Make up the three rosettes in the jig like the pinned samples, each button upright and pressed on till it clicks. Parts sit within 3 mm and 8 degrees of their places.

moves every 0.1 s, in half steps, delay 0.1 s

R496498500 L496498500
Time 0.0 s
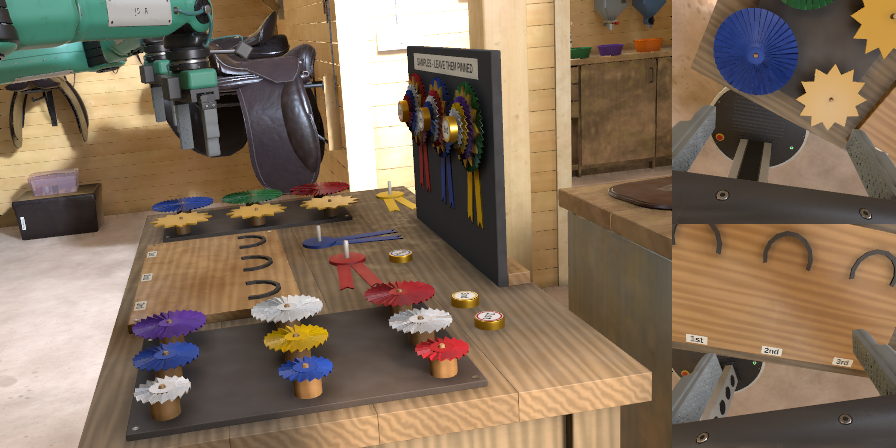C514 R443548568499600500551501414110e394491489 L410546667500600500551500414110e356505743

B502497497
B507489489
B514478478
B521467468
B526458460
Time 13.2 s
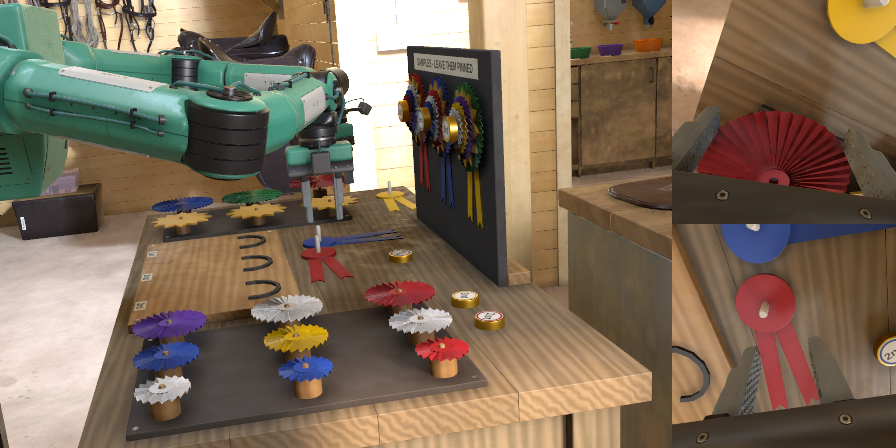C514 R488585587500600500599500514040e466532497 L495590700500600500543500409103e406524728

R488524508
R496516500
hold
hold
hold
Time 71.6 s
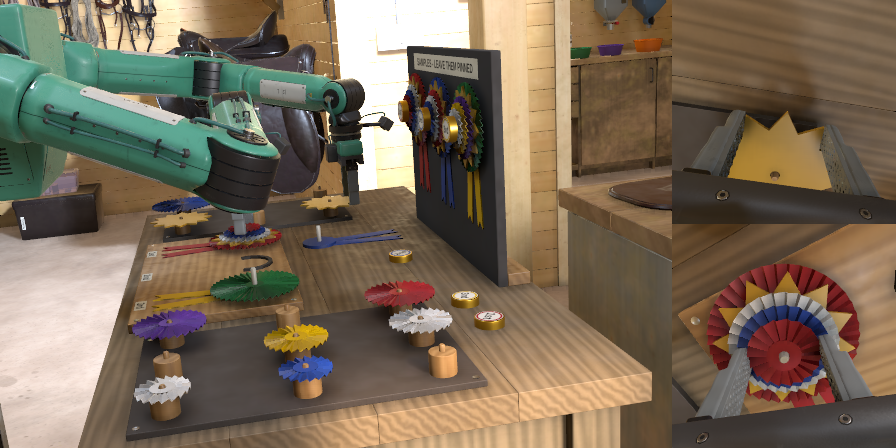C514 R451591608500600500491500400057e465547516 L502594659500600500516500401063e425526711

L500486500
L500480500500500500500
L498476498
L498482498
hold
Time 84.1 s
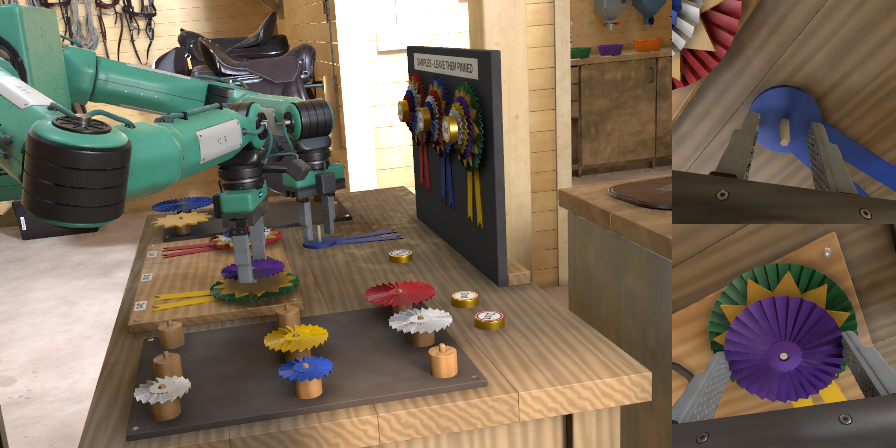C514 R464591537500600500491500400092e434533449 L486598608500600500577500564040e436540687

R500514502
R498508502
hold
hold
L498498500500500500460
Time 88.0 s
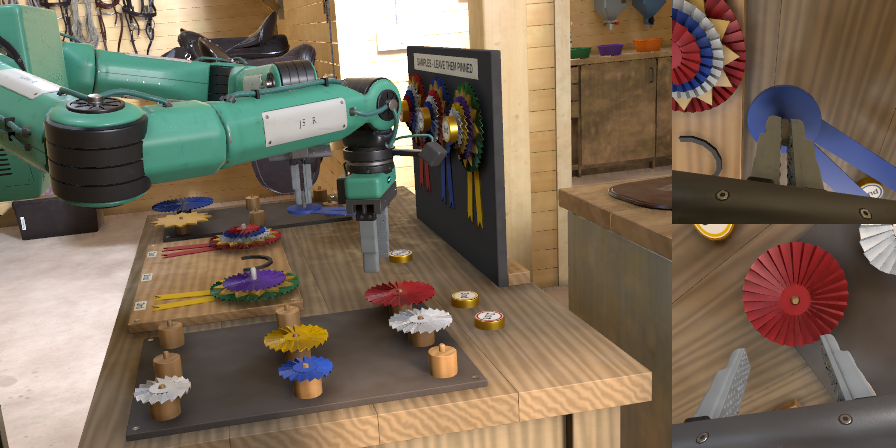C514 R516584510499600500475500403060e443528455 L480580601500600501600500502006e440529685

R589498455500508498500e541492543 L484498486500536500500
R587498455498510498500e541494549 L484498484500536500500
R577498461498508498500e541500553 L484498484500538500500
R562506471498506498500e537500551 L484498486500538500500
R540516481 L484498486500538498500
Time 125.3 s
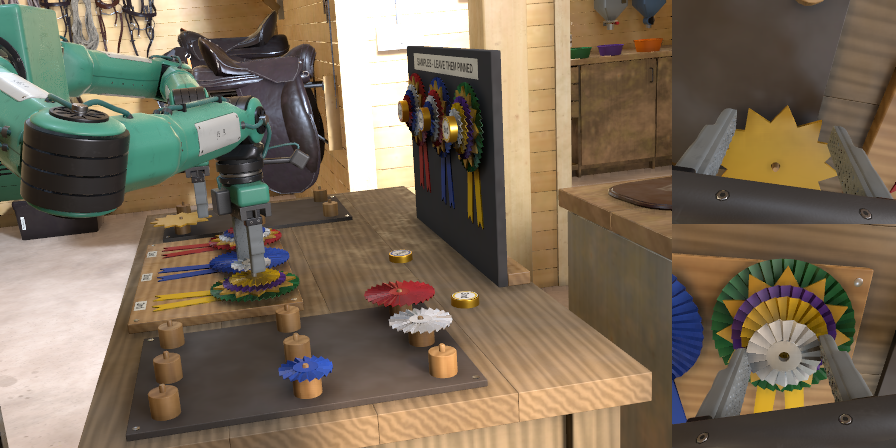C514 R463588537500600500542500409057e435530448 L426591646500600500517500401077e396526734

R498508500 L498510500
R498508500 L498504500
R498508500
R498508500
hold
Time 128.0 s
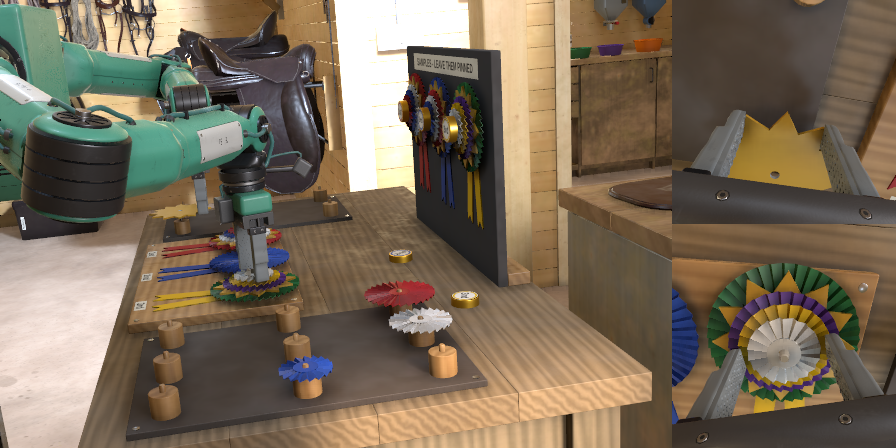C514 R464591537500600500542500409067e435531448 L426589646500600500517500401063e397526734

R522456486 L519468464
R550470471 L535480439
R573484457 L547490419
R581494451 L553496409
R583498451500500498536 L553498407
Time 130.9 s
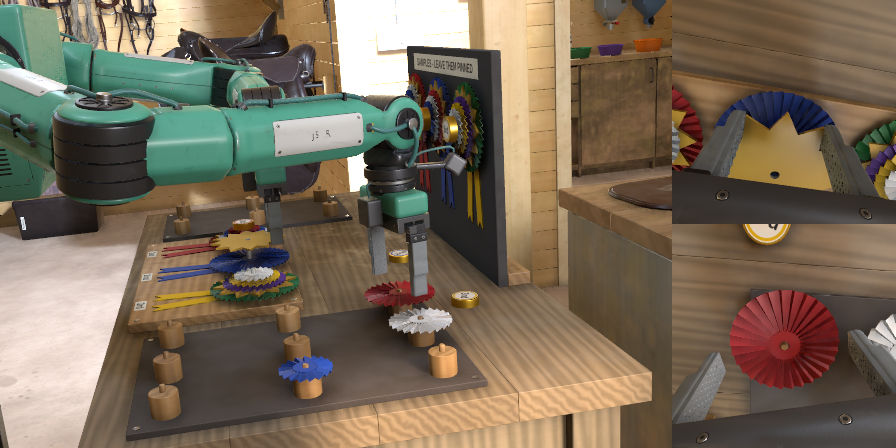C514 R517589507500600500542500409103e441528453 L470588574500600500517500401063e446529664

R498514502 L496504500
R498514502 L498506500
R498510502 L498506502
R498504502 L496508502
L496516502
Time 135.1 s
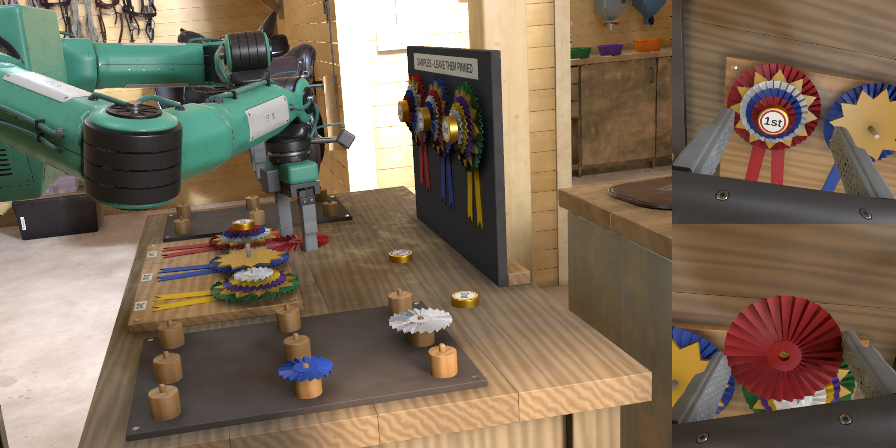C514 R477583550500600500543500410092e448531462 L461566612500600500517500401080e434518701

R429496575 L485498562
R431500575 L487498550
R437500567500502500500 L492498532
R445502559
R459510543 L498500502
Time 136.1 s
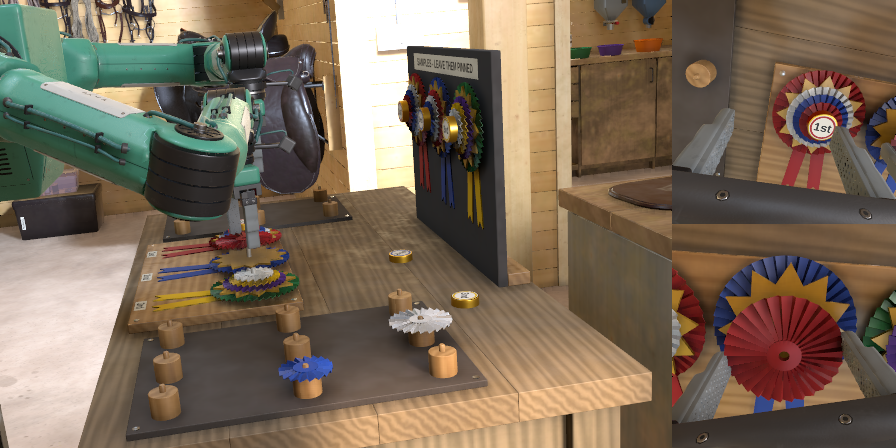C514 R456587572500600500542500409092e457540480 L459566623500600500517500401080e427518711

hold
R498498500
hold
R498498498 L498498498
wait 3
R502500500
R506502500
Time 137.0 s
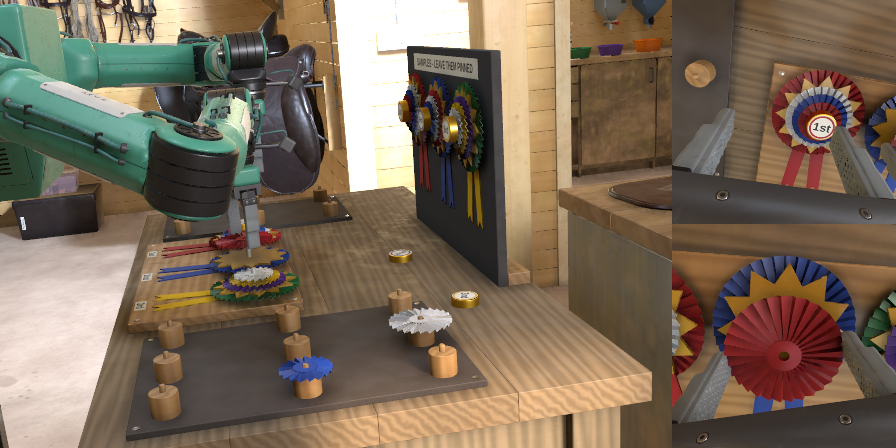C514 R456587572500600500542500409092e457540480 L459566623500600500517500401080e427518710

R504506500
R500508500
R498508500
R498508500
R498512500
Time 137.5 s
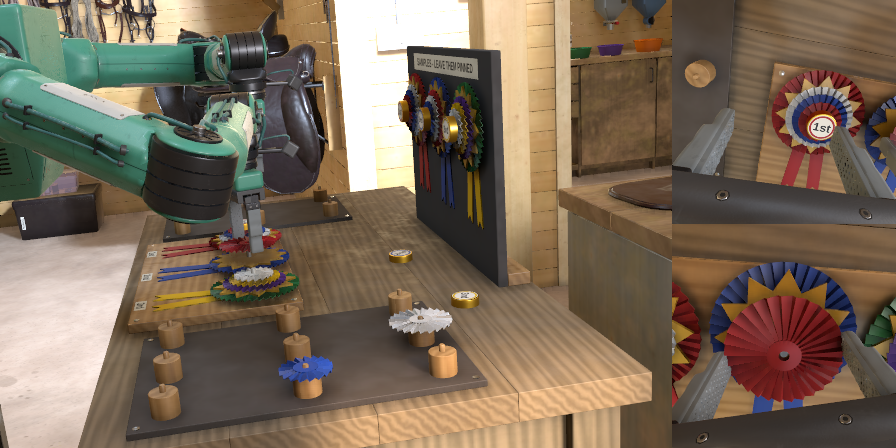C514 R457590572500600500542500409092e456541479 L459566623500600500517500401080e427518710

R500518500e500502502
R500518500
R500512500
hold
R498500500
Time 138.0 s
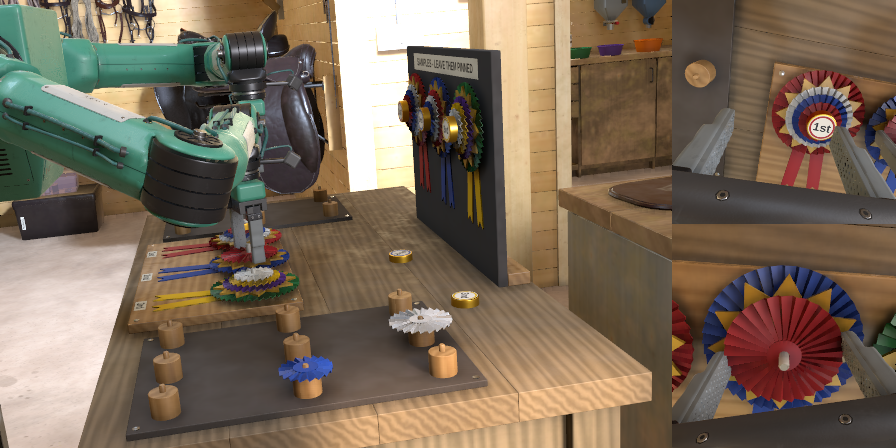C514 R457594572500600500542500409092e456542479 L459566623500600500517500401080e427518710

hold
hold
R498498500500500500510
R498498500500500500509
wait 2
R498494500
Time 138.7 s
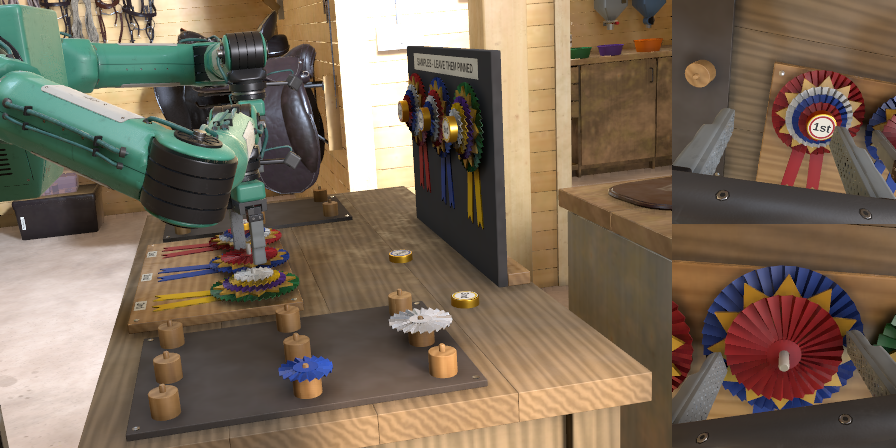C514 R457594572500600500542500409101e456542479 L459566623500600500517500401080e427518710

R498470500
R500446496
R518448470
R539464441
R551482421
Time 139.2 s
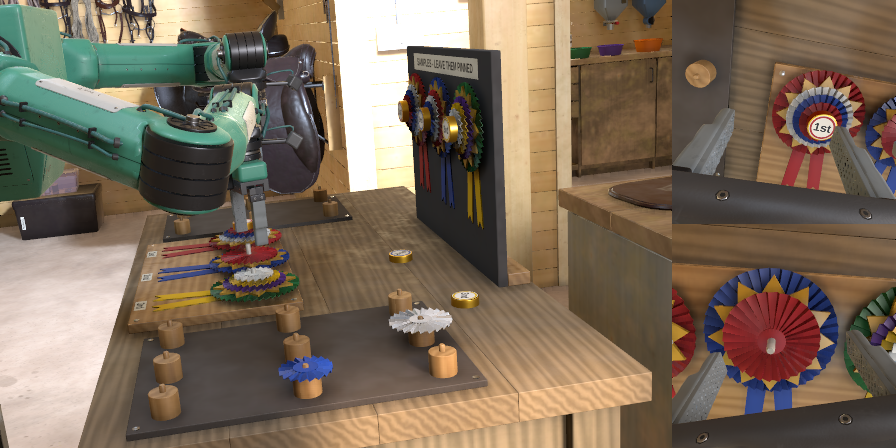C514 R461584568500600500542500409101e456537477 L459566623500600500517500401080e427518710

R557494413500500500485
R557498413
R559498413e461474445
R559498415e463476451
R557498415e465480457
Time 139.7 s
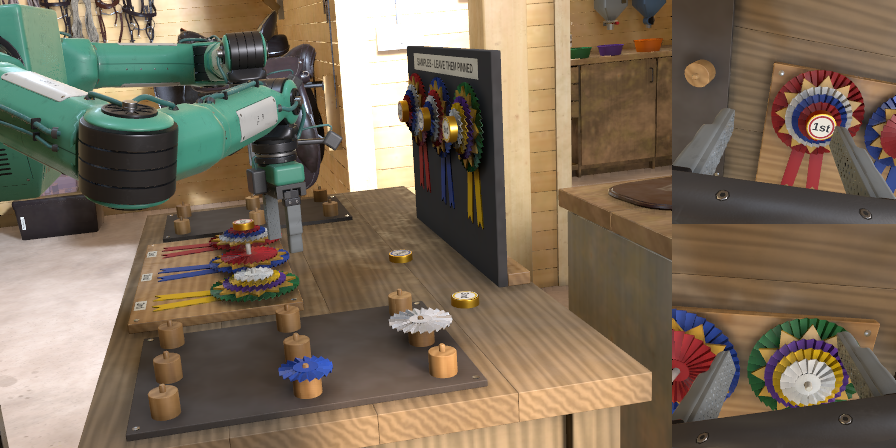C514 R479583542500600500542500409086e443529456 L459566623500600500517500401080e427518710

R555498415
R557498413
R557498415
R557498415
R557498417
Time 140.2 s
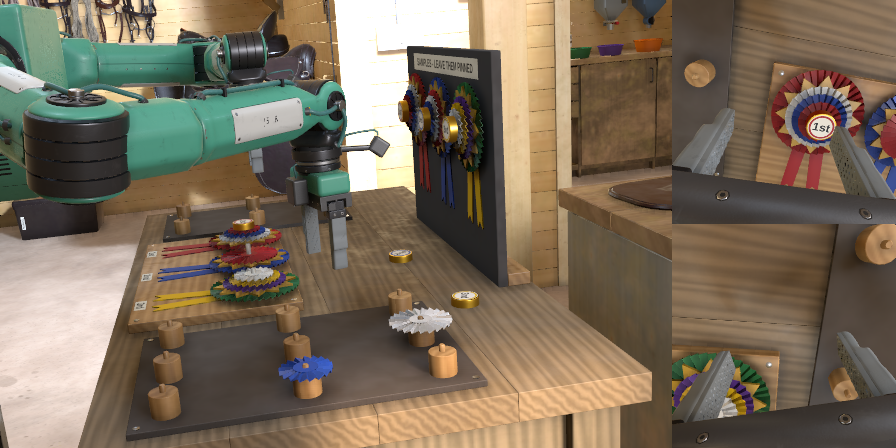C514 R496583518500600500542501409086e435526447 L459566623500600500517500401080e427518710

R557496417
R557496415
R555498415e500490498
R555498417
R553498423
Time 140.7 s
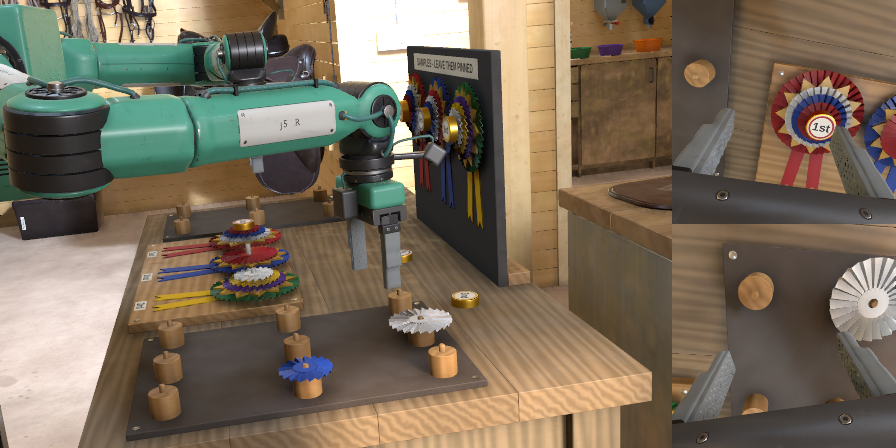C514 R513584494500600500542501409086e433523445 L459566623500600500517500401080e427518710

R547502431
R539510443
R523522466
R508528486
R500518498
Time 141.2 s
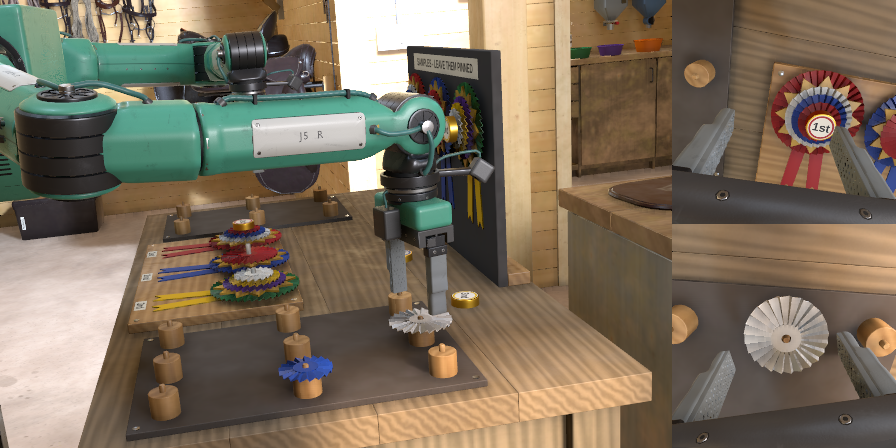C514 R522587481500600500542500409086e435525447 L459566623500600500517500401080e427518710

R498504502
hold
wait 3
R498496504
hold
hold
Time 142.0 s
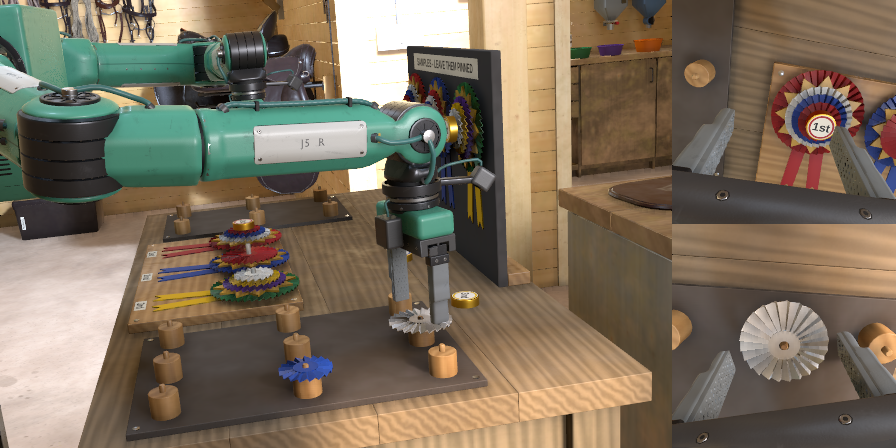C514 R522589481500600500542500409086e435526447 L459566623500600500517500401080e427518710

hold
R498504502
R498510500
R498514500
R498514502
R496510502
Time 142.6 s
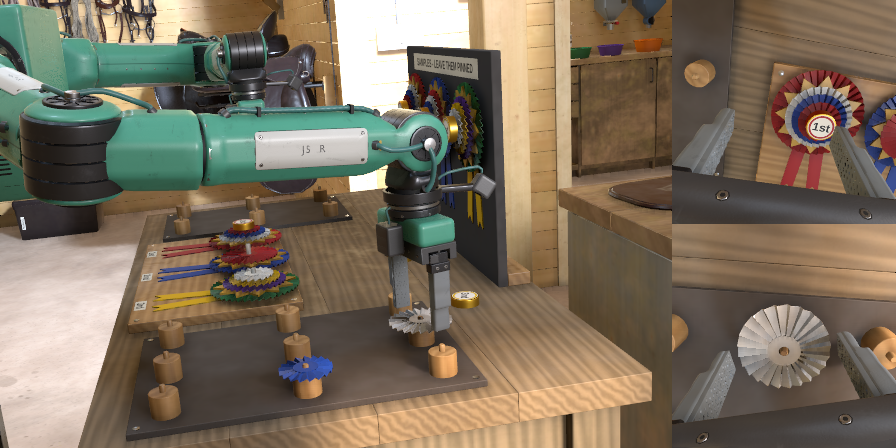C514 R522592481500600500542500409086e435526448 L459566623500600500517500401080e427518710

R496504502
hold
R498498500
R498498500500498500485
hold
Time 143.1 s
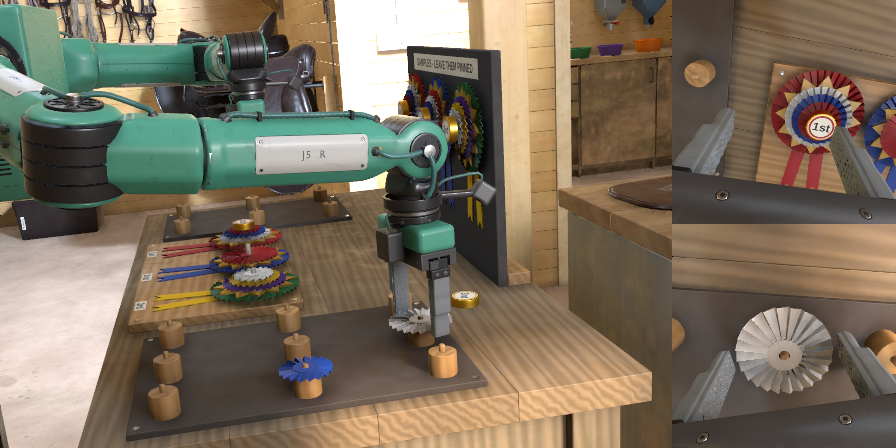C514 R522593481500600500542500409086e435527448 L459566623500600500517500401080e427518710

hold
hold
R498494502
R498490502500500500496
R496482502
R496474502
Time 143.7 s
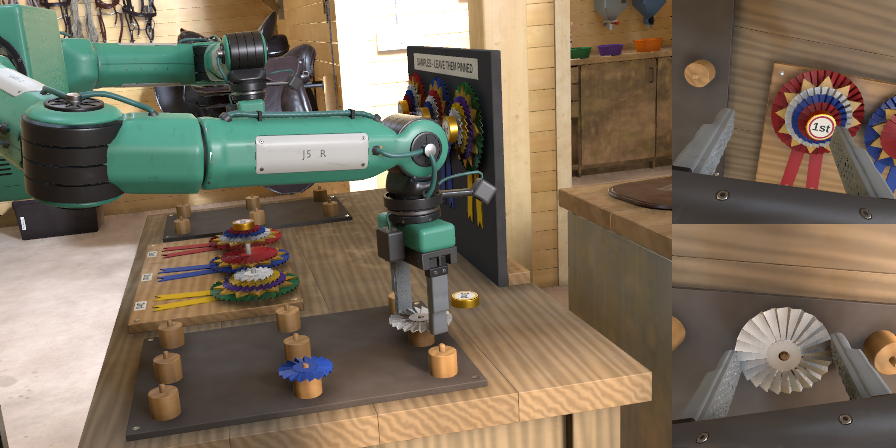C514 R522592481500600500543500410075e435527448 L459566623500600500517500401080e427518710

R498478502
R498488502
hold
hold
R492478508e504486500
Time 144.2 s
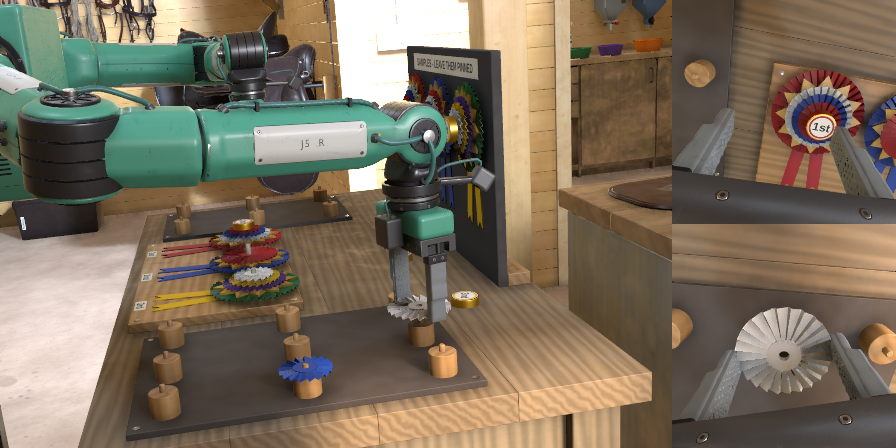C514 R522589481500600500543500410075e435526447 L459566623500600500517500401080e427518710

R484462520e502484498
R469466544e496492496
R453482565
R445492577
R441496581
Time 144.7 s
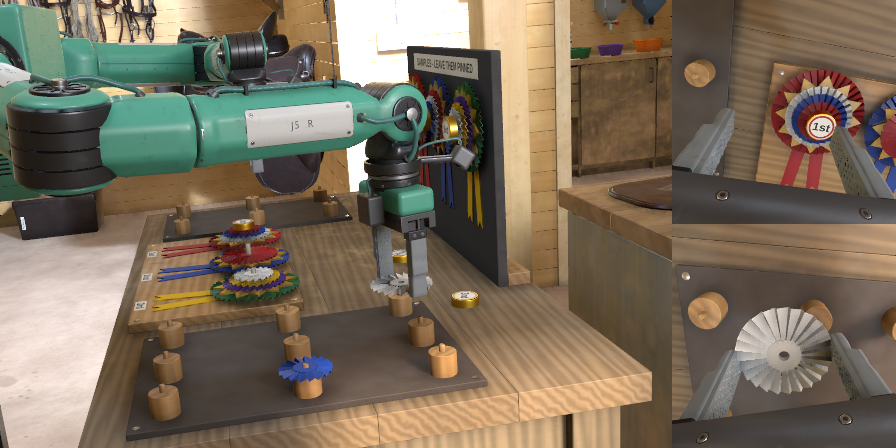C514 R514583492500600500543500410075e433523445 L459566623500600500517500401080e427518710

R439498585
R439498587
R439498587
R439498585e518504514
R439498585
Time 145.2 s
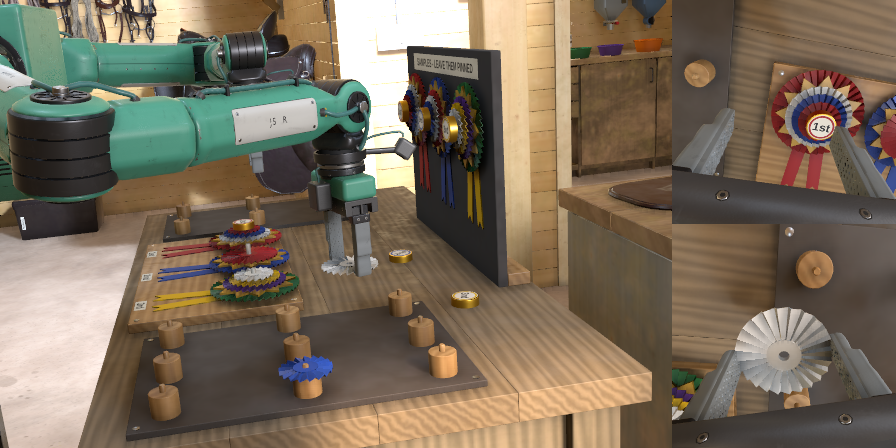C514 R498583515500600500543500410075e434525447 L459566623500600500517500401080e427518710

R439498585
R437500585
R439498585
R439498585
R439498585e541512547
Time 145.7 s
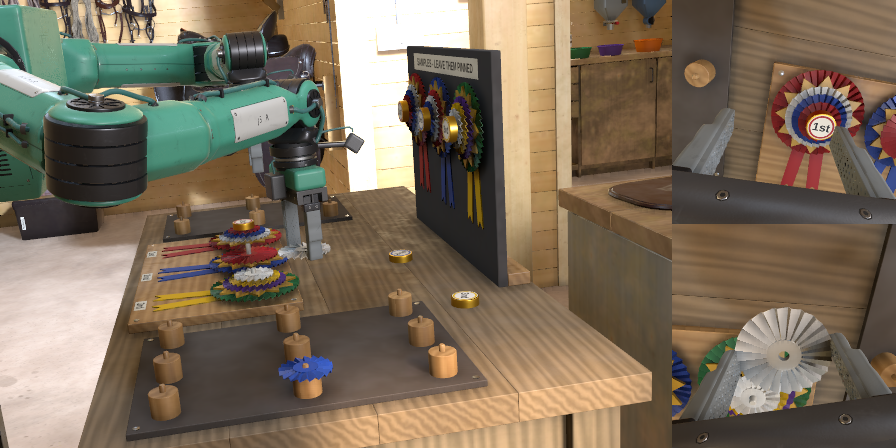C514 R481583538500600500543500410075e442529455 L459566623500600500517500401080e427518710

R439498585500502500500
R439498585
R439500583
R443498579
R449500571
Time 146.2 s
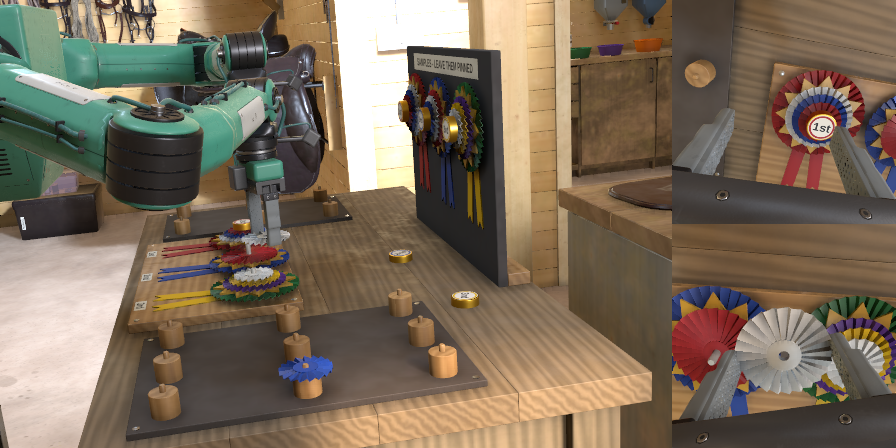C514 R464583561500600500542500409075e453535471 L459566623500600500517500401080e427518710

R457506559
R469516538
R484524518
R492516508
R498504502
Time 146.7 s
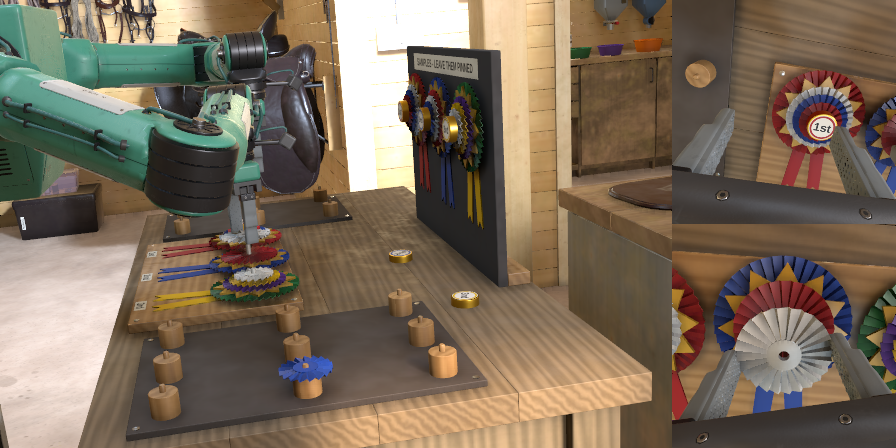C514 R456587572500600500542500409075e457539480 L459566623500600500517500401080e427518710

hold
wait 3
R498498498
hold
hold
hold
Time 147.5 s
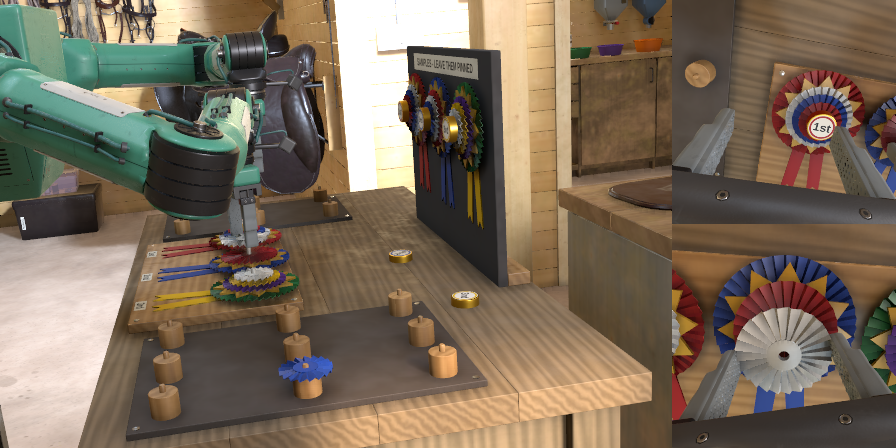C514 R456587572500600500542500409075e457539480 L459566623500600500517500401080e427518710

R502502500
R506504500
R504504500
R500506500
R498508500
R498508500
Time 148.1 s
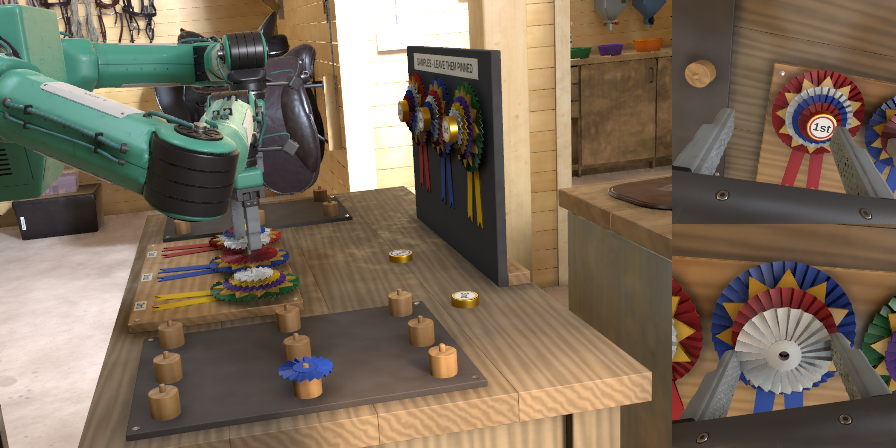C514 R457589572500600500542500409075e457540479 L459566623500600500517500401080e427518710

R498510498
R500512498
R500512500
R498508500
hold
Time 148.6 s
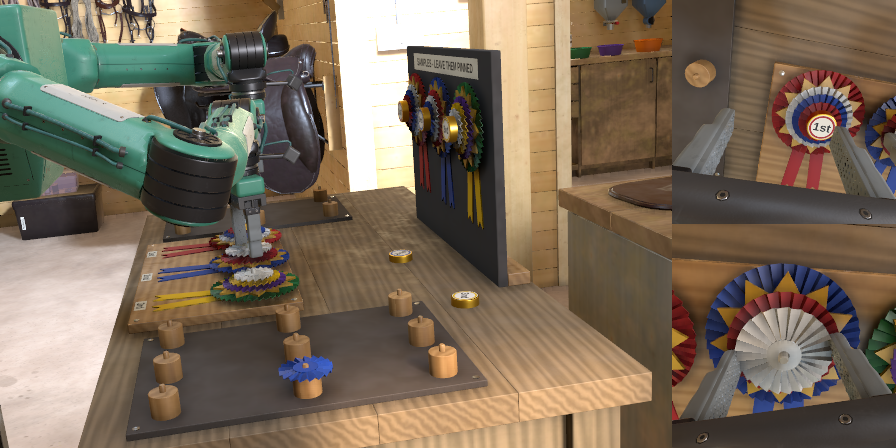C514 R457592572500600500542500409075e456542479 L459566623500600500517500401080e427518710

hold
hold
R498498500500500500510
hold
hold
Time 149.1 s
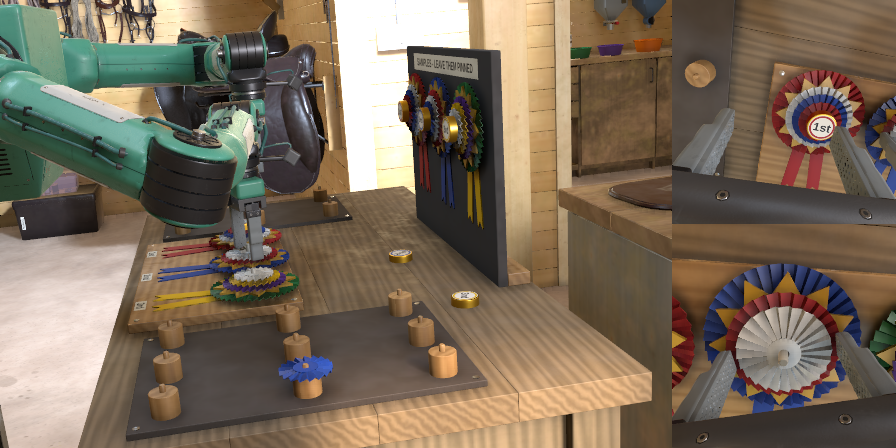C514 R457593572500600500542500409085e456542479 L459566623500600500517500401080e427518710

hold
R498484500
R498456500e510474500
R504448476
R513464438
R519482410
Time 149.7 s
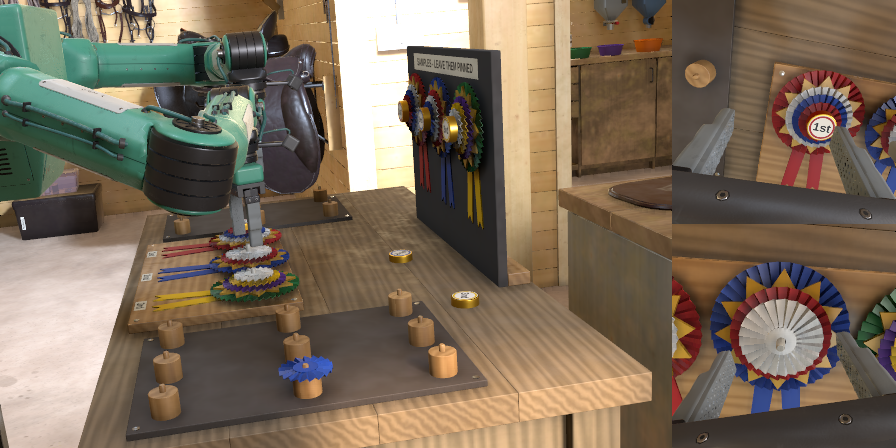C514 R458585568500600500542500409085e454536473 L459566623500600500517500401080e427518710

R522492398
R522496398500500500485
R524498398
R524500398
R524498398
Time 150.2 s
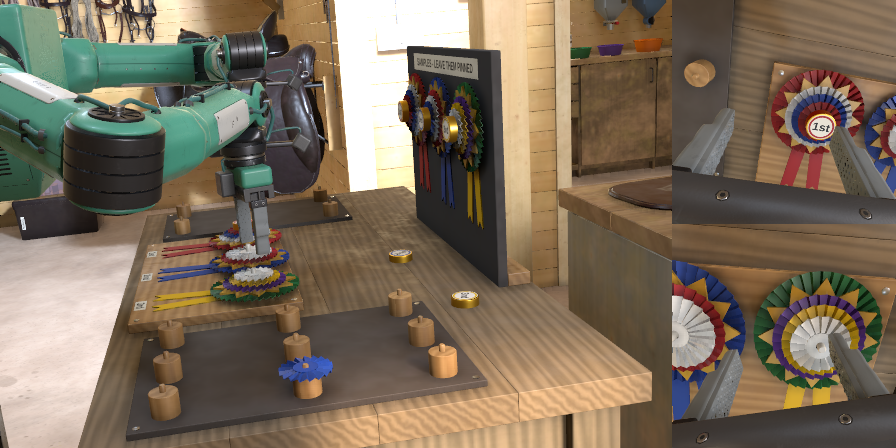C514 R465583543500600500542500409070e440530453 L459566623500600500517500401080e427518710

R524498398
R522498400e437464451
R524498400
R524498400
R522498400
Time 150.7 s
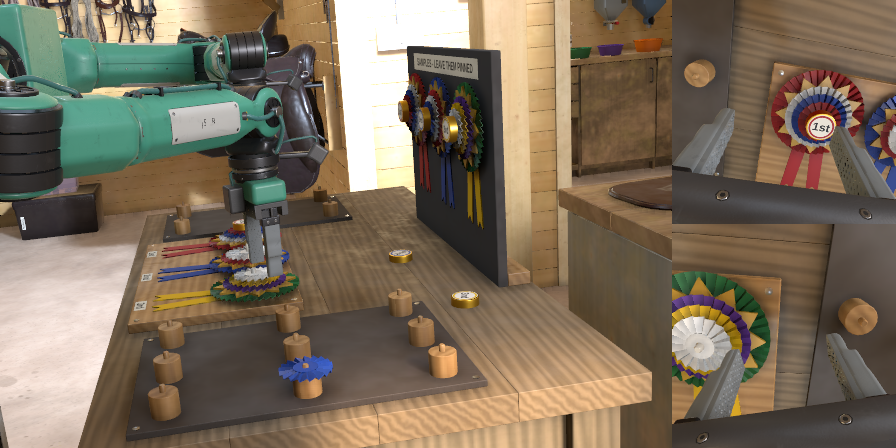C514 R472583515500600500542500409070e421521437 L459566623500600500517500401080e427518710

R522498398
R524496398
R524496400
R521498402
R521498402
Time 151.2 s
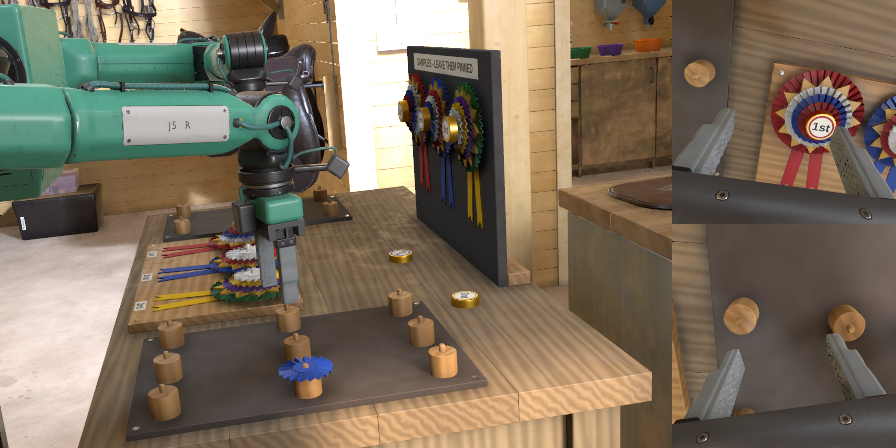C514 R480583483500600501542501409070e404514429 L459566623500600500517500401080e427518710

R522498400
R521496402
R519500412
R517506424
R511516444
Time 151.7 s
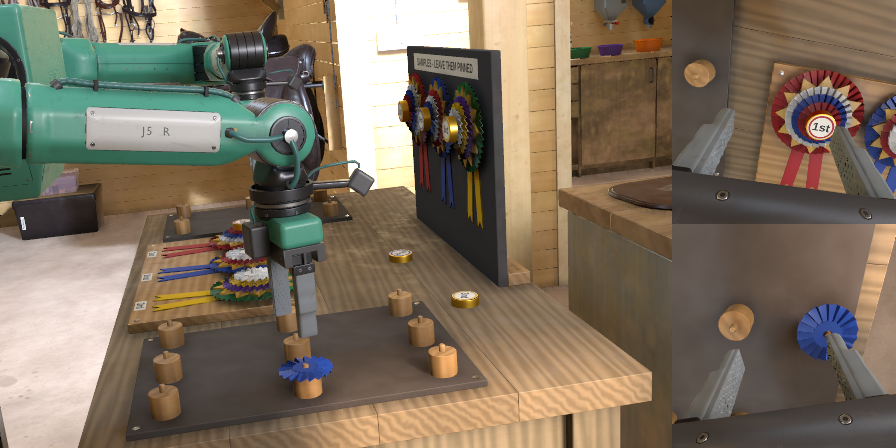C514 R486584459500600501542501409070e399512428 L459566623500600500517500401080e427518710

R504526472
R500524492
R500510498
R498500502
hold
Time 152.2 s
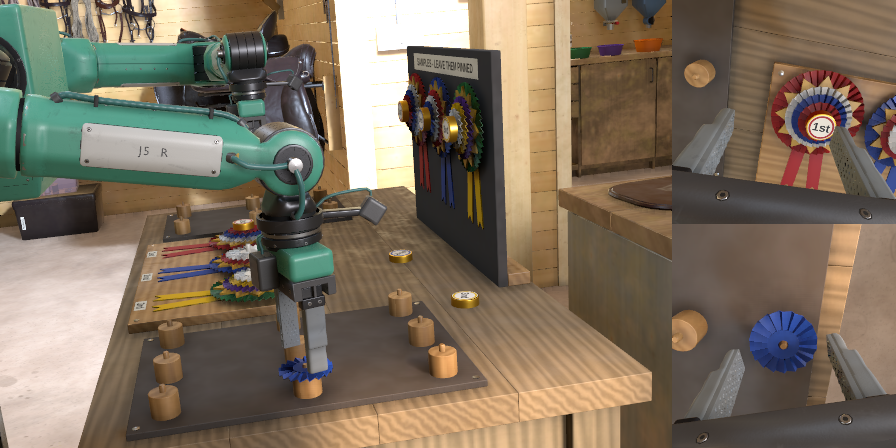C514 R488589451500600500542500409070e400513428 L459566623500600500517500401080e427518710

hold
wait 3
R498496504
hold
hold
hold
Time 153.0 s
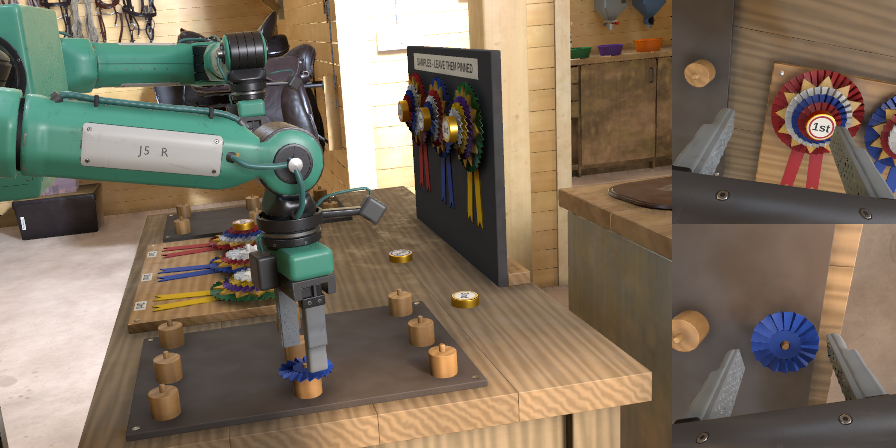C514 R488589451500600500542500409070e400513428 L459566623500600500517500401080e427518710

R498504500
R500512500500498500500
R500514500
R498514502
R496510502
R498504502
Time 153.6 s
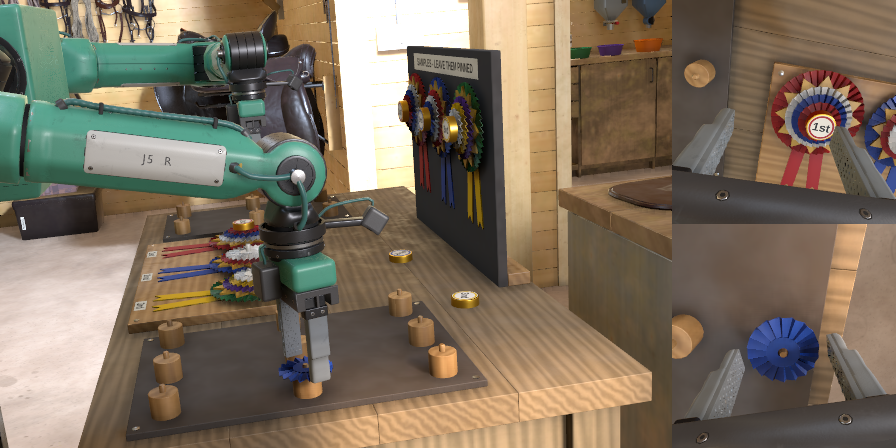C514 R488593451500600500543500410070e401514428 L459566623500600500517500401080e427518710

R498500502
hold
R498498502498500500484
hold
hold
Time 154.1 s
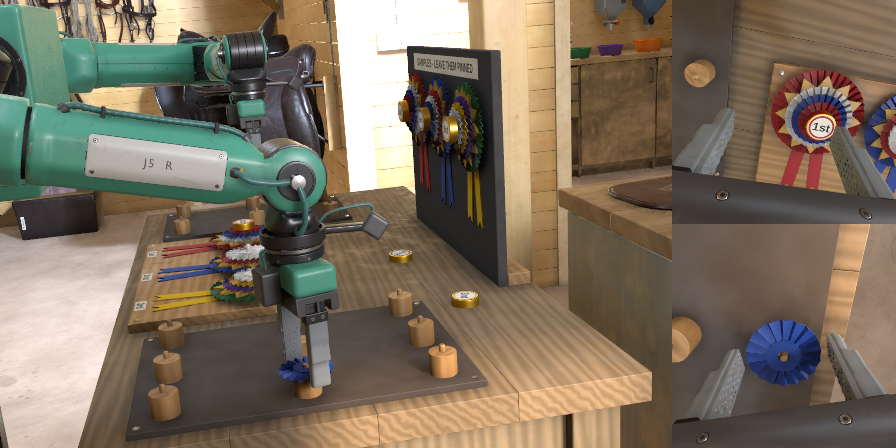C514 R488594451500600500543500410070e401514428 L459566623500600500517500401080e427518710

hold
hold
hold
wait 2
R496496500500500500495
R496492500
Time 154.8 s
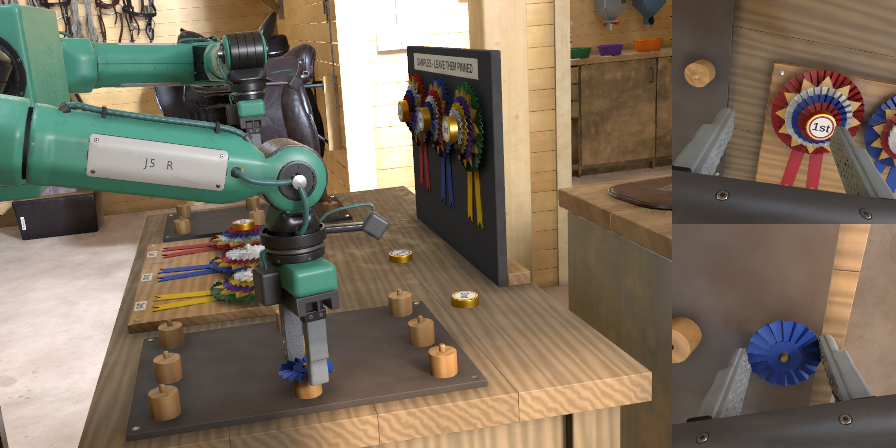C514 R488594451500600499543500410057e401514428 L459566623500600500517500401080e427518710

R498486502
R498480502
R498476502
R498482502
hold
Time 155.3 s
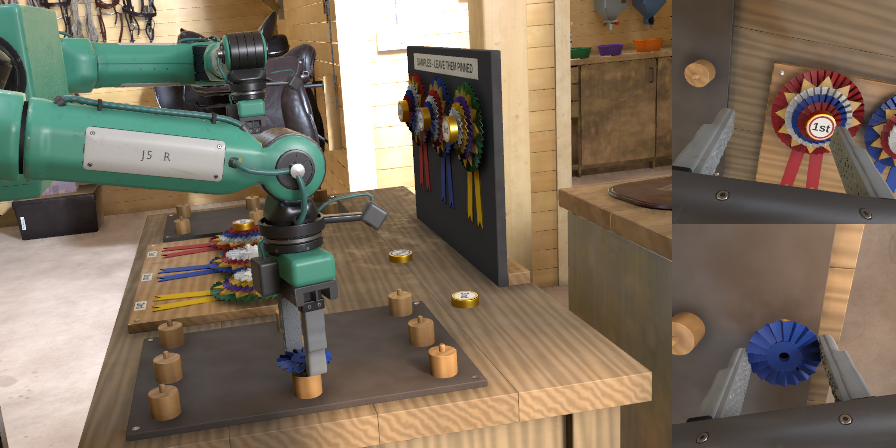C514 R488590451500600500543500410057e400513428 L459566623500600500517500401080e427518710

R498496502
hold
R498494504
R496478510
R492464524
R485468550
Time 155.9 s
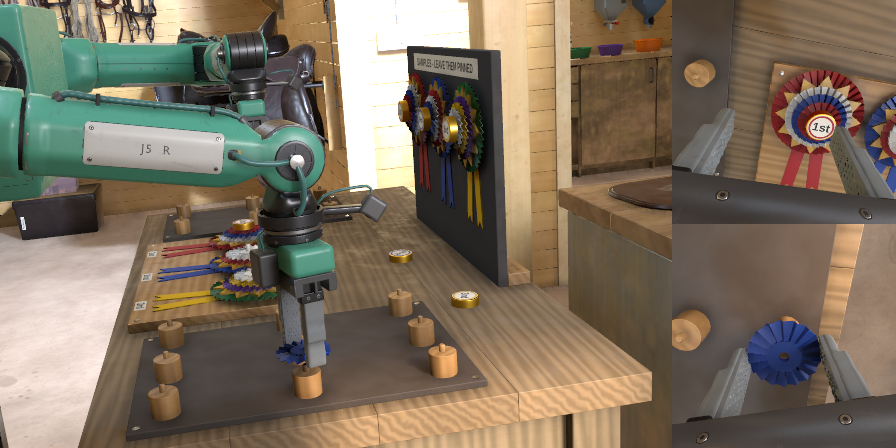C514 R488586453500600500543500410057e399513428 L459566623500600500517500401080e427518710

R479482576
R475492592
R472496600
R472498602
R472498602e536510511
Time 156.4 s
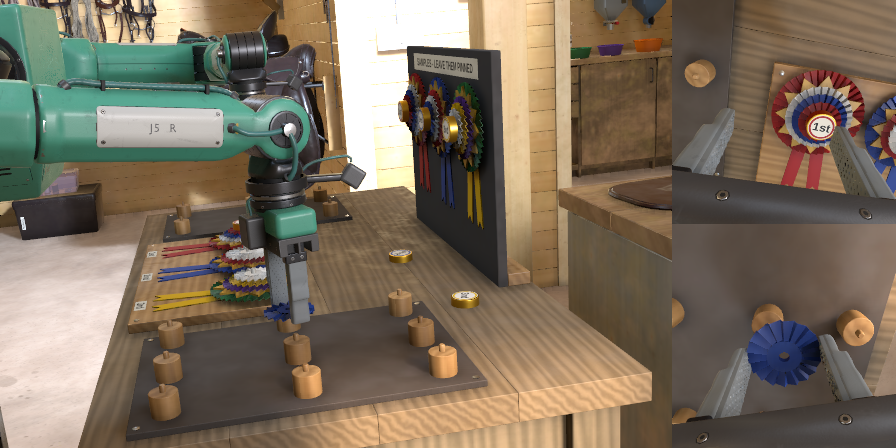C514 R482583475500600499543499410057e403515429 L459566623500600500517500401080e427518710

R472498602
R474496602
R472500602502500500500
R472500602
R472498602
